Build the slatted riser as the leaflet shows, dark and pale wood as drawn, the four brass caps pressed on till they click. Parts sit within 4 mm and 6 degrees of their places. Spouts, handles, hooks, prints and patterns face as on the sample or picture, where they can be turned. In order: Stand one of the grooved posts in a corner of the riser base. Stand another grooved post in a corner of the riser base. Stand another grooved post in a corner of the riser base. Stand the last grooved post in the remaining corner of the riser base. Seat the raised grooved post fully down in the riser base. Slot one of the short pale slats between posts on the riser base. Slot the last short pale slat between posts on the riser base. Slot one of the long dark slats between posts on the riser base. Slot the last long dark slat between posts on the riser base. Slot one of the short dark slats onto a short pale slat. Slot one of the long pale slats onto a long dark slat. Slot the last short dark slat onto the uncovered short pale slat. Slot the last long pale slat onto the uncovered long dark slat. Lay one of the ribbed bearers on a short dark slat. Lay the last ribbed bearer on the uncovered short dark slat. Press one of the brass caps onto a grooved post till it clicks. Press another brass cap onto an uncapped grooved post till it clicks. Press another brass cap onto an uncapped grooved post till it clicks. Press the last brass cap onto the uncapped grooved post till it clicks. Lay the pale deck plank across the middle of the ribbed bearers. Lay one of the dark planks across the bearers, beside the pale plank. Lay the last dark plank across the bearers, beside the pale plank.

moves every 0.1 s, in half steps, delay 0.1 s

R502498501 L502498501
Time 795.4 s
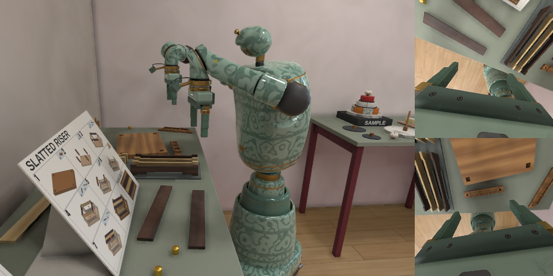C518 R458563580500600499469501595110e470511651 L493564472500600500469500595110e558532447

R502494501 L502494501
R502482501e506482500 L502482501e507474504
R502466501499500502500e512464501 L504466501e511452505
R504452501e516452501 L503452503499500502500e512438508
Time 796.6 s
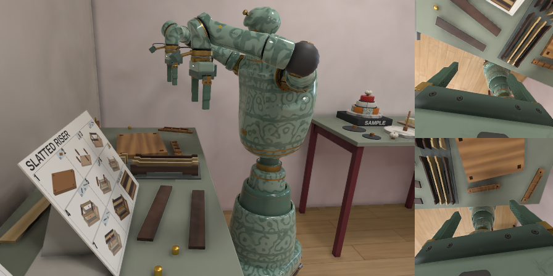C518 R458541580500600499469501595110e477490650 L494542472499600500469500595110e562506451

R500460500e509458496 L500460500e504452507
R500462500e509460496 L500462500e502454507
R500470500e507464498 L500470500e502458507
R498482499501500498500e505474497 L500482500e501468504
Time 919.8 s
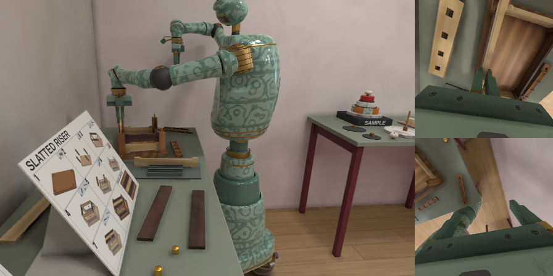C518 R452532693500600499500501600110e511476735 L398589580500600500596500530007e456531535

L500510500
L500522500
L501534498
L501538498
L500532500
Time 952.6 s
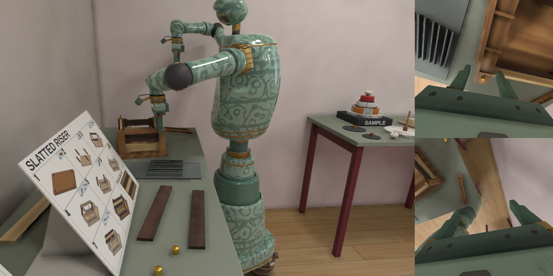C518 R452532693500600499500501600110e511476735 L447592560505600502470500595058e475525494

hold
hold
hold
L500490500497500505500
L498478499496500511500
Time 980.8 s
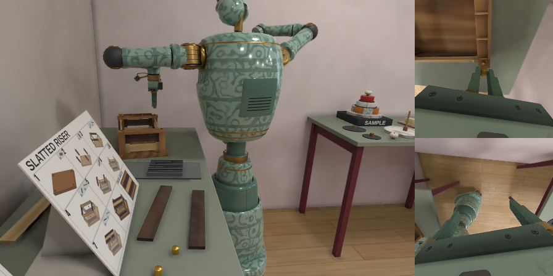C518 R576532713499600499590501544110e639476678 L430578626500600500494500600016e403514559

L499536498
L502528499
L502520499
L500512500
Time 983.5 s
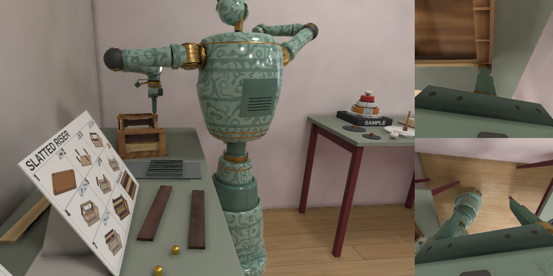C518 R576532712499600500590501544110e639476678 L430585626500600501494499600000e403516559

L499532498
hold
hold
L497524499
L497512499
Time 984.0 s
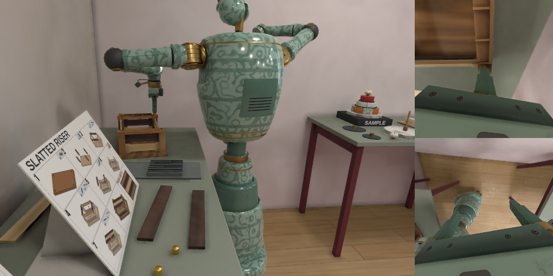C518 R576532712499600500590501544110e639476678 L430585626499600501494499600000e403516559

L497494499
L500478500
L500470500
L502474499
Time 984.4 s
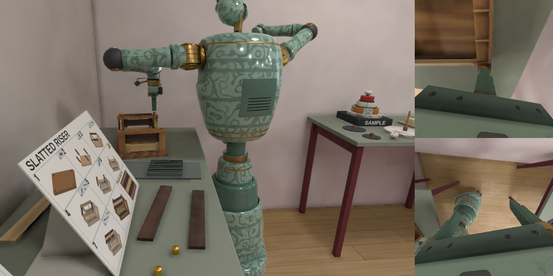C518 R575532713500600499590501544110e639476678 L430583626500600500494500600000e403516559

L502486499
L500494500
hold
L500498500
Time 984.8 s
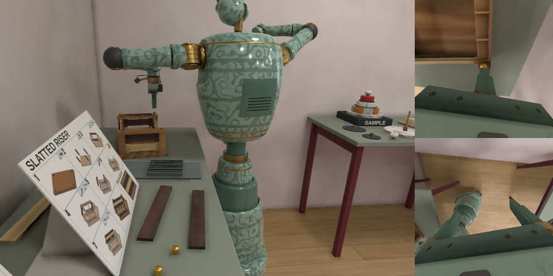C518 R575532713499600499590501544110e639476678 L430580626500600500494500600000e403515558

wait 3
B499501504
B498502512
B496502521
B495503529
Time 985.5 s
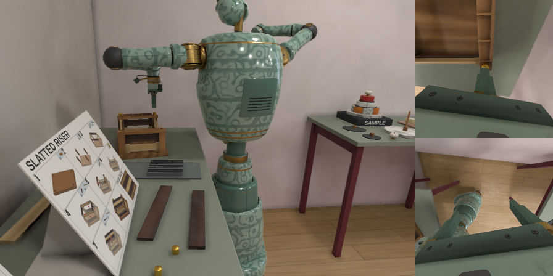C518 R574532713499600499589501545110e638476679 L430580624500600500493500600000e403515556

B493505536
B492506544
B491506551
B489507558
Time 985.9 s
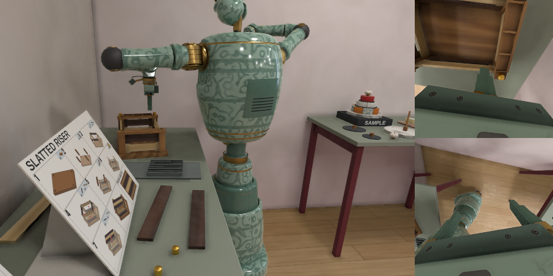C518 R561532712499600499584501554110e628476686 L427580609500600500482500598000e408515539

B488508564
B487509570
B486509574
B485509578
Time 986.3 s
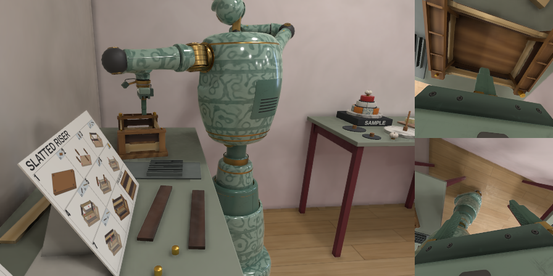C518 R537532708500600499572501569110e608476695 L425580582500600500464500593000e419515509

B485510581
B485510582
B484510584
B484510584
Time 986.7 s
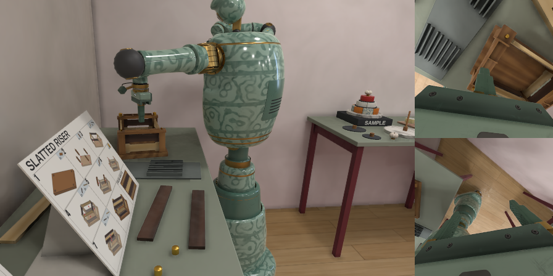C518 R510532697500600499554501584110e582476701 L431580547500600500443500582000e442515476

B485510582
B485510582
B485510580
B486509575
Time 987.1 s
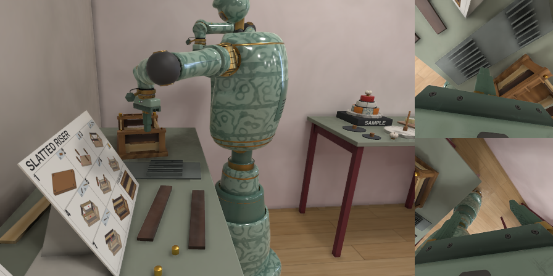C518 R484532679500600499531501595110e553476700 L445580514500600500424500566000e474515447

B486508571
B487508566
B489508561
B490507554
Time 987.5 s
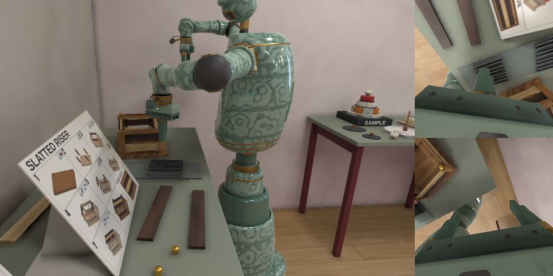C518 R467532658500600499510501599110e529476694 L464580489500600500412500548000e507515430

B491506548
B493505540
B494504533
B495503524
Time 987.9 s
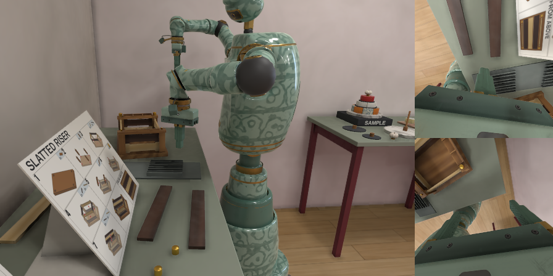C518 R458532642500600499495501600110e514476687 L479580474500600500406499535000e530515423

B497502515
B499501507
hold
hold
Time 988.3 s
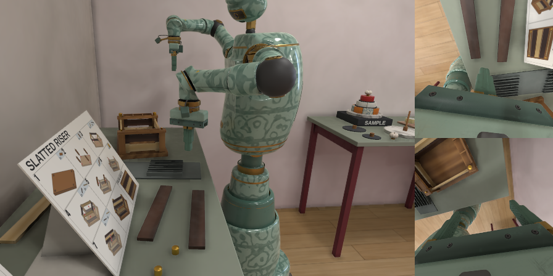C518 R455532636500600499490501600110e509476684 L485580470500600500404499530000e539515421

hold
hold
L501500488500506500500
L500502476500512500500
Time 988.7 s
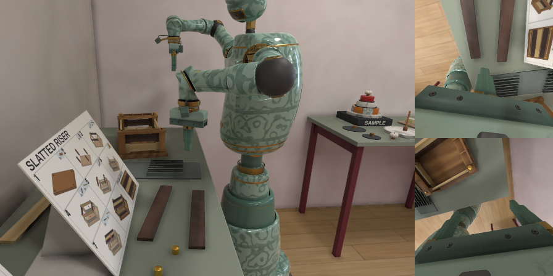C518 R455532637500600499490501600110e509476684 L485580470500600500405500530000e538515421

L499508456500520500500
L499516438500530500500
L500524427500536500500
L498526423500538500500
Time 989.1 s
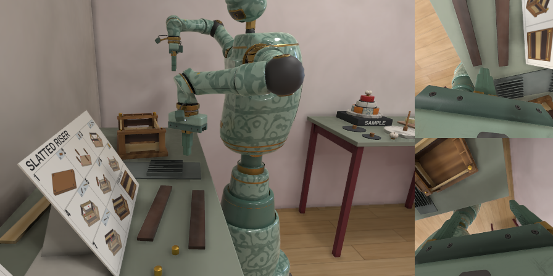C518 R455532637500600499490501600110e509476684 L485582461500600501410500544000e544514420

L498526420498538499500
L499524421497538500500
L499524421499540502500
L499524421500540500540
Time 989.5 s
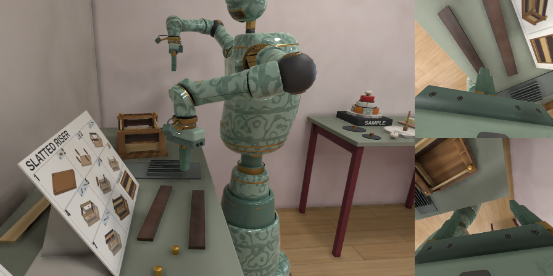C518 R455532637500600499490501600110e509476684 L484587444500600500426500567000e550512420

L501526422500538500540
L498526423500538500524
L496524422499540502500
L498524423497540500500
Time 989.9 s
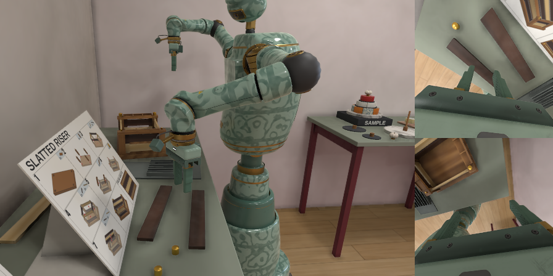C518 R455532637500600499490501600110e509476684 L484593427500600501447499585042e552512420

L499526421497540500500
L498526423500538500500
L499524428500536500500
L499522436499532502500
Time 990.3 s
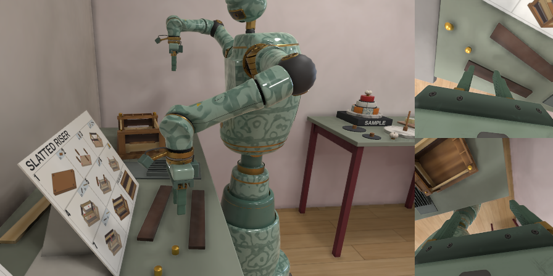C518 R455532637500600499490501600110e509476684 L483599410500600501474499597042e549514420

L498520450497526500500
L500516466498518499500
L500510483
L501506496
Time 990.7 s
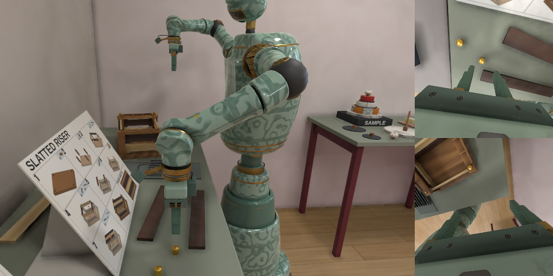C518 R455532636500600499490501600110e509476684 L483603399500600501493499600042e545516420

L500502500499502502500
hold
L500500500500500500500
hold
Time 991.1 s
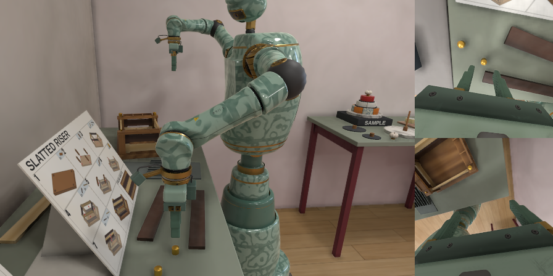C518 R455532637500600499490501600110e509476684 L483604399500600500495500600042e545516420

hold
hold
L500510500
L497524500
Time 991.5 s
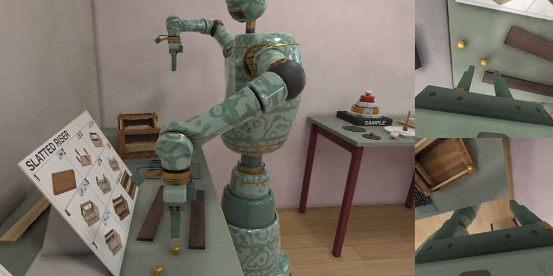C518 R455532637500600499490501600110e509476684 L483605398500600500494500600042e544516420

L497542500
L498554499
L500548500
L501534498
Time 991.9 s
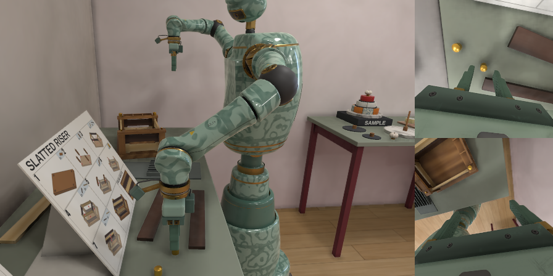C518 R455532636500600499490501600110e509476684 L482614398500600501494499600042e540520421

L500518500
L500508500
hold
hold
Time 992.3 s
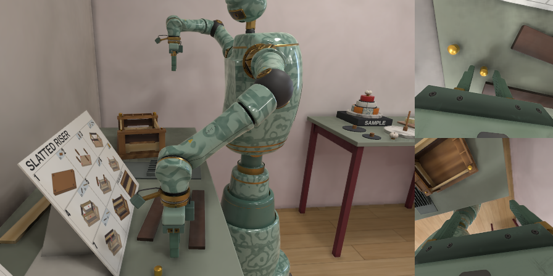C518 R455532637500600499490501600110e509476684 L482618398500600500494500600042e538522421

L500500500500500503460
L500498500500500503460
L502498501500500500460
hold
